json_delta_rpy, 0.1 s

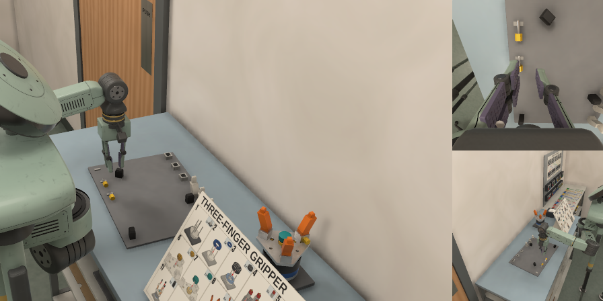R 492 344 119, 0 -1 -100, 100 -9 0, 24. Base. Camera -15 -936 1014, 49 70 -52, 84 -53 9

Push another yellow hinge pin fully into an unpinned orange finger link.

{"arm": {"position": {"x": -4.4, "y": 8.3, "z": -13.7}}}
